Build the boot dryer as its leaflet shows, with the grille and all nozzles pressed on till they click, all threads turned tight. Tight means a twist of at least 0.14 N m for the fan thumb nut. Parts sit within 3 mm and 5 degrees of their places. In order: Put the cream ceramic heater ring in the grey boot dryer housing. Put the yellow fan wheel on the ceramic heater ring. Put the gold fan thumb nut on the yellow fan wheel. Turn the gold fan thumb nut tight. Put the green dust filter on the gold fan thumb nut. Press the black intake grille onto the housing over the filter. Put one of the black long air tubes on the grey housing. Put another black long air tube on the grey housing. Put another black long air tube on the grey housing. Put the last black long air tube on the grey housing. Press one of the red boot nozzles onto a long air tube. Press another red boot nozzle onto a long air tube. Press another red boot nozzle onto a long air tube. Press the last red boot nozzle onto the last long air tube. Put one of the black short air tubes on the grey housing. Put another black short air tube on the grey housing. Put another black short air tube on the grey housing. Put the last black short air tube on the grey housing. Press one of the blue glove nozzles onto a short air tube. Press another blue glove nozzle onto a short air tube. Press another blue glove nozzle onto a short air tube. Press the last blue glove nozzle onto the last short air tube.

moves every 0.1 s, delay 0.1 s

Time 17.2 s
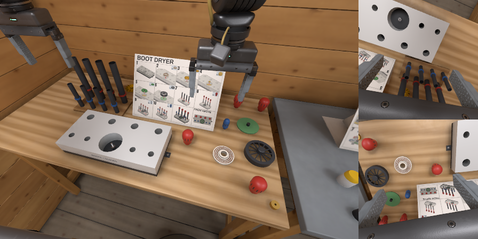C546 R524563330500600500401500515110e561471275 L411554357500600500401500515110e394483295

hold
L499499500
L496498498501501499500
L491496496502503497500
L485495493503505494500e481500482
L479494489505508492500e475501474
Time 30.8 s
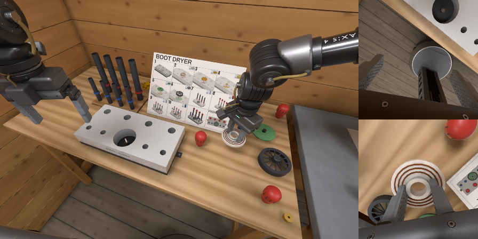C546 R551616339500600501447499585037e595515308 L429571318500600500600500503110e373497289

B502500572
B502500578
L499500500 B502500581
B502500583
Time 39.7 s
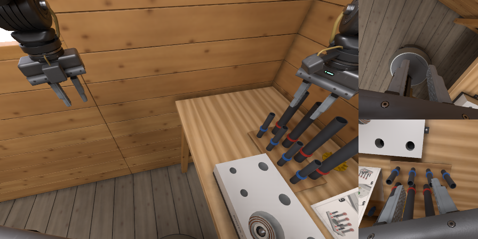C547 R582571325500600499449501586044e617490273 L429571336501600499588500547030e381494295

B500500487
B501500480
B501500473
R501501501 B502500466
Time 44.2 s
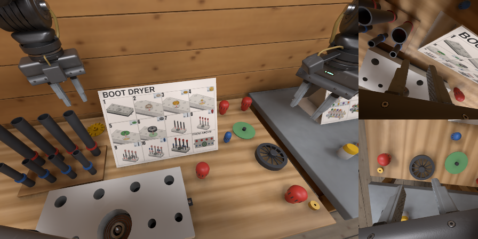C546 R582571325500600500449500586044e617490274 L428572337501600500588500547030e381495297

L479520526
L474525532500498500500
L470528536500496500500
L469531538501493500500
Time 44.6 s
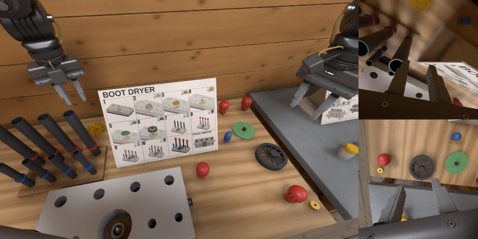C546 R582571325500600500449500586044e617490274 L419580348501600499587500549030e379500301

L469533538501490501500e502519517
L471538535501488501500e503521518
L475543531501488501500
L480549525501489500500e497535519
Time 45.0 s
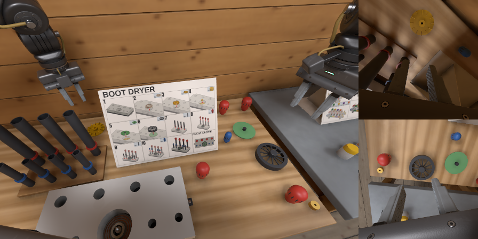C546 R582570325500600500449500586044e617490274 L408594363501600499580500560030e380508309

L484553520501489500500e495540518
L488556514501490500500e494544516
L492555511501492501500e495545514
L495553507501495500500e496542511
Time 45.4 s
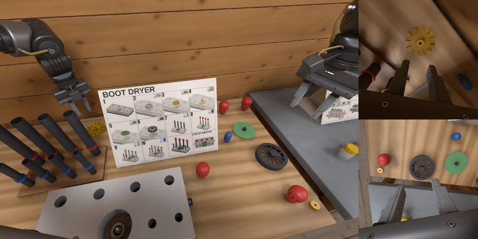C546 R582570325500600500449500586044e618490274 L402616370500600499571500571030e379524316

L497549505e498538509
L499540502e499531506
L500532501e498524503
L500521500
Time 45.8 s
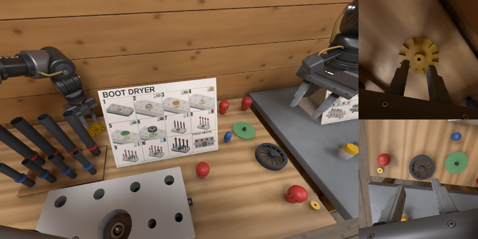C546 R582571325500600500449500586044e618490274 L400634372500600500569500573030e379539320

L500514499
L500507500
hold
L500500500
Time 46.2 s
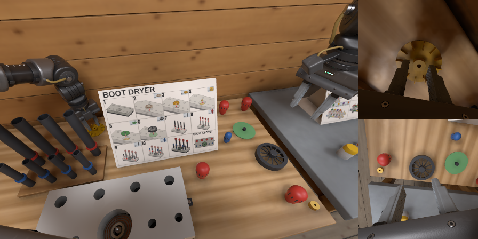C546 R582571325500600500449500586044e617490274 L400640372500600500569500573030e378544321

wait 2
L501506500
L502511500500499501500
L501511500
L501506501
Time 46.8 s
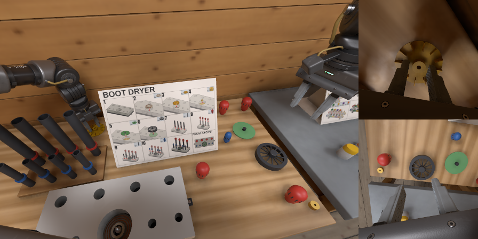C546 R582571325500600500449500586044e617490274 L400642372500600500568500573030e379545322

hold
hold
hold
L500500499500500500470
hold
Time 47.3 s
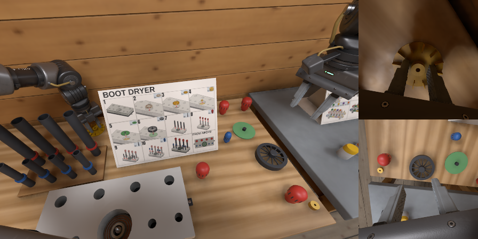C546 R582571325500600500449500586044e617490274 L401644372500600500568500573030e379546322

hold
hold
hold
hold
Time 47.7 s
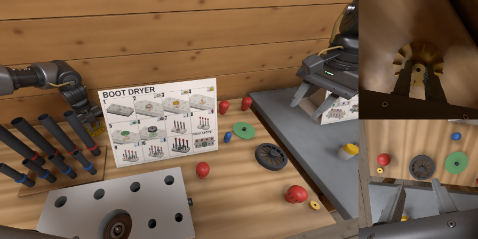C546 R582571325500600500449500586044e617490274 L401644372500600500568500573020e379546322

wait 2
L500491500
L500482500
L501470500
L501461499
L502452498
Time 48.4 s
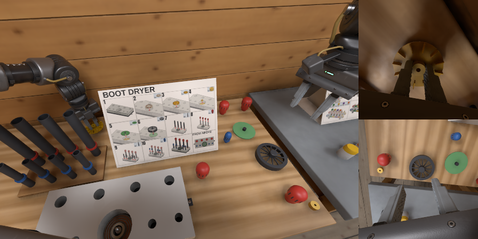C546 R582571325500600499449501586044e618490274 L401637372500600500568500573020e378543321

L503446496500499500500
L506443494e501466492
L508443493e505460491
L510443491499499500500e508456490
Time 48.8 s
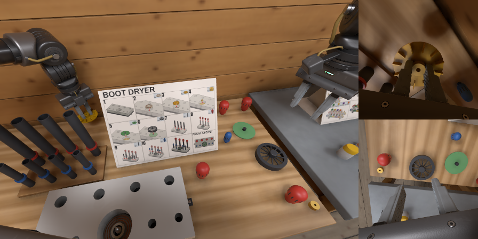C546 R582571325500600499449501586044e618490274 L402617371500600501567499574020e377532317

L513445487e508457487
L517447483e509457485
L520451479e510458483
L525457473499499500500e509463482
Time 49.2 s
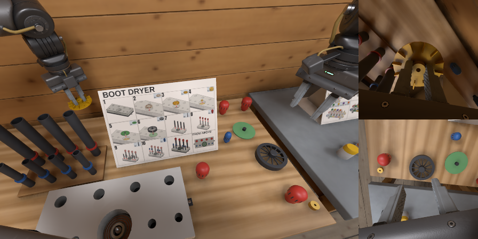C546 R582571325500600499449501586044e617490274 L407594366500600501567500575020e379514312

L528465471e506472484
L520479480
L509492492
hold
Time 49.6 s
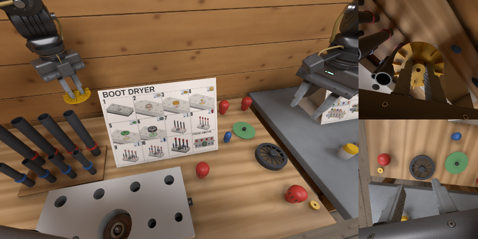C546 R582571325500600500449500586044e617490275 L416580356499600501566500575020e382502306

L499501501500500500500
L500500500
hold
hold
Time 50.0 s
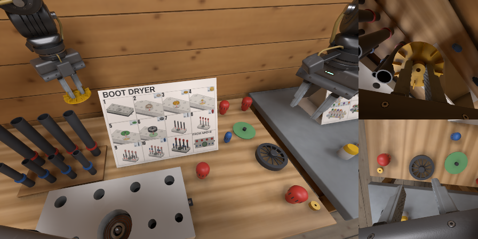C546 R582571325500600499449501586044e618490274 L417580356500600500566500575020e382502305

hold
hold
L500500501
L501500501
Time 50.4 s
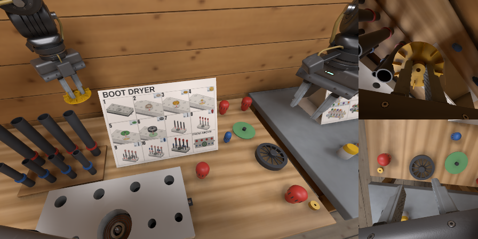C546 R582571325500600500449500586044e617490274 L417580356499600500566500575020e382502305

hold
hold
hold
hold
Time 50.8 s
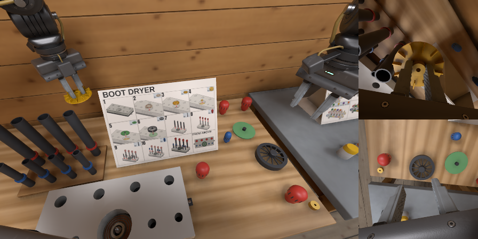C546 R582571325500600500449500586044e617490274 L417580356499600500566500575020e382502306

L502495496e502492495
L506490490e503486491
L513489481500499500500e501487489
L520493473
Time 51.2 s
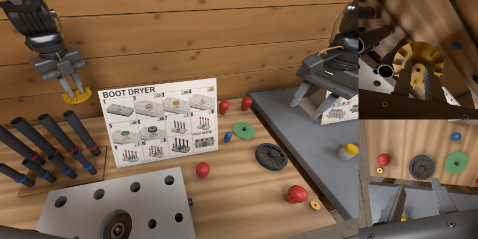C546 R582571325500600499449501586044e618490274 L419578353499600500566500575020e383500304

L526499466
L531503466
L539508482499499500500
L545514502e530497524
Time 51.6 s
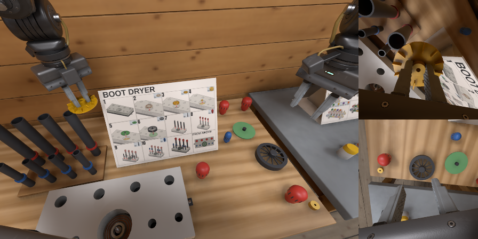C546 R582571325500600500449500586044e618490274 L430577341499600501565500576020e382497301

L544524513e532507532
L537533514500499499500
L523537509
L512536505501499499500
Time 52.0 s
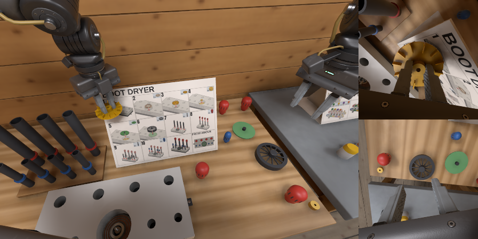C546 R582571325500600499449500586044e617490274 L445588344499600499564501577020e393499312

L505530502
L502523501
L501512501
L500505500
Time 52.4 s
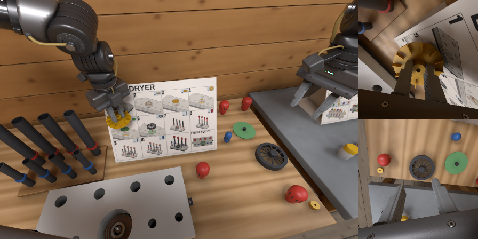C546 R582570325500600500449500586044e617490274 L448599346500600500564500577019e397506319

hold
hold
hold
hold
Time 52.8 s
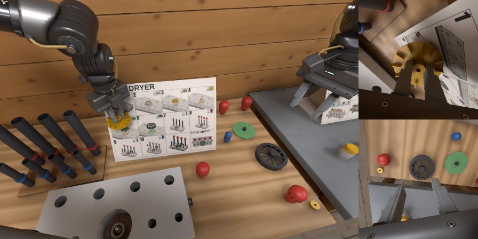C546 R582570325500600500449500586044e617490274 L448599346500600500564500577019e397507320

hold
B493500502
B481500507
B467500513
L499497495 B455499518
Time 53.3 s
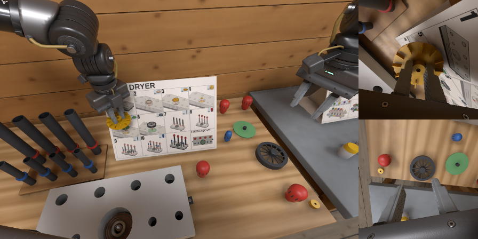C547 R582571325500600499449501586044e617490272 L448600345499600499564501577019e396507318

B446499521
B439499523
R500500500 B435499524
B435498525
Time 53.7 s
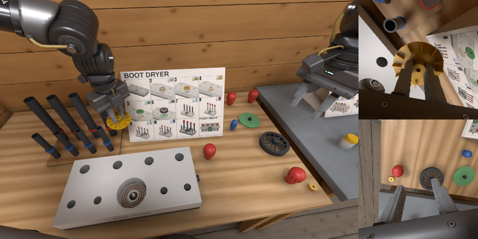C546 R582570325500600499449501586044e618490274 L448599346500600500564500577019e397507319

L500500499 B438498524
B445499520
B453499516
R502501501 L502500502 B465499513
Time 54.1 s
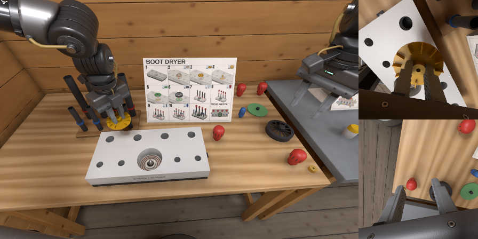C546 R582570325500600500449500586044e618490275 L448599346500600500563500577019e397507320

R502502503 B477500508
hold
hold
hold
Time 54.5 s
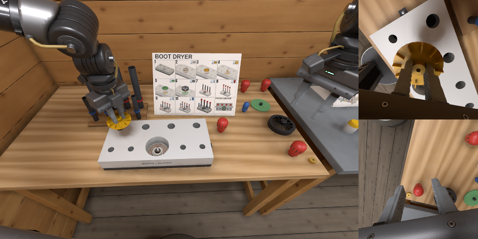C546 R582570325500600500449500586044e618490275 L448599346500600501564500577019e397507321

hold
hold
L500499497
L506504497
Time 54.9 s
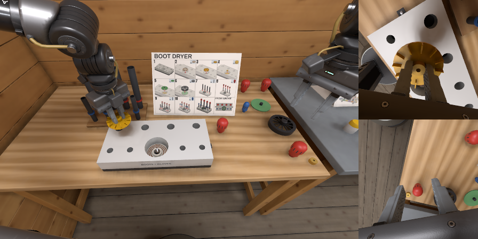C546 R582571325500600499449501586044e617490274 L448599346500600500564500577019e397507319

L514509497
L524515494500499500500
L531519490
L538524486500499500500
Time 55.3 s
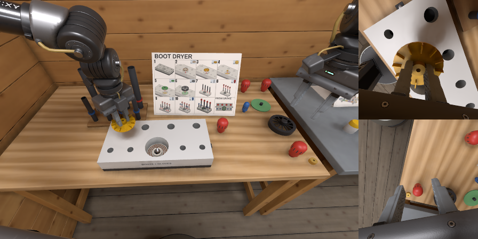C546 R582571325500600499449501586044e617490274 L453603344500600500563500578019e401509322

L543527485500498500500e541513521
L543528486e543515520
L538527488500499499500e540516516
L529525491500499499500
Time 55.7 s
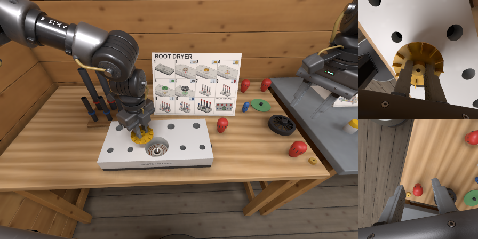C546 R582570325500600500449500586044e617490274 L469613338499600500561500579019e416514330

L520522493
L510517496
L503512499
L500507500
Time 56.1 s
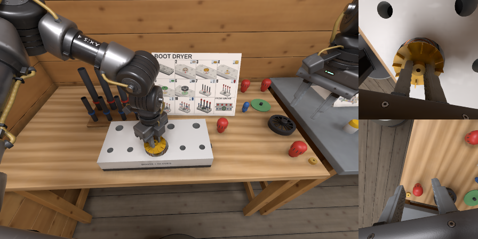C546 R582571325500600500449500586044e617490274 L478622335500600500561500580019e426520335

hold
hold
hold
L499499500500499500500
L499500500
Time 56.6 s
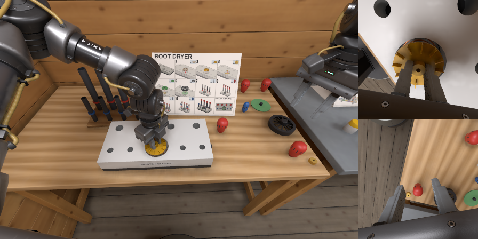C546 R582570325500600500449500586044e617490274 L478624335500600500561500580019e426522335

L500506501
L501511502
L501512502
L501510501
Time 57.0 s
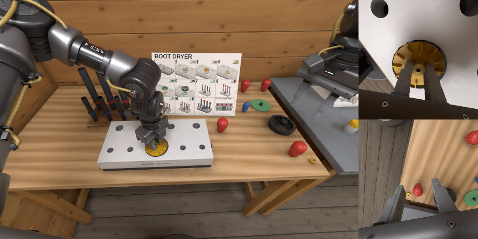C546 R582570325500600500449500586044e617490274 L478627336500600500560500580019e427524336

L501511500
L500514499
L500519499
L500522500
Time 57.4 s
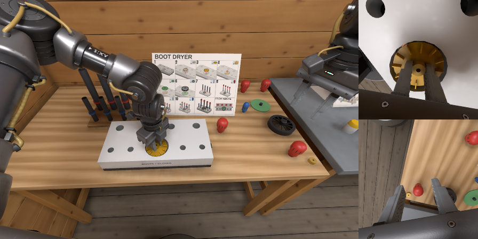C546 R582570325500600500449500586044e618490275 L479629337500600501560499580020e427526338

L500522500
hold
hold
hold
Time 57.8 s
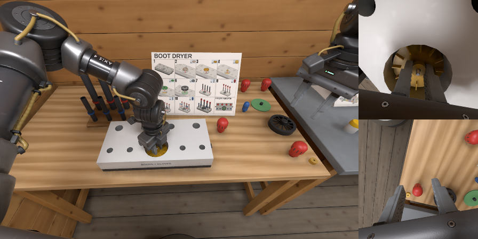C547 R582571325500600499449501586044e617490273 L479634335500600499560501580019e428530337

hold
R506506501500500500503 L499500500500500500510
R513513502 L499499501500500500509
R522520501 L499491500
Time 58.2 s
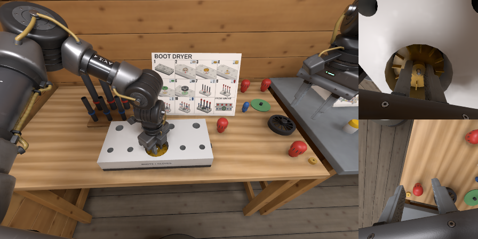C546 R583572325500600500449500586044e618490274 L479634336500600500560500580020e428530338

R528525500 L500481500
R535532500500502500500 L498469499e494475492
R540536501500505500500 L495461498e491468488
R542538502500509500500 L487455497e481464484
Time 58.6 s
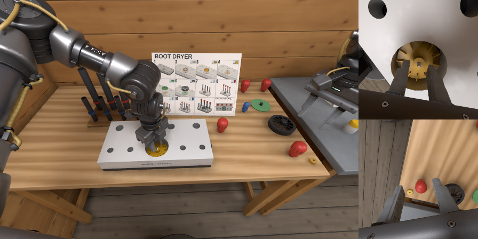C546 R596583326500600499451501587047e625497274 L478625336500600501560499580028e427525336

R542538502501512500500 L479452496
R542539502501513499500 L472450496
R541540502501514499500e523535497 L469451495
R540541502501514500500e521536498 L469452494
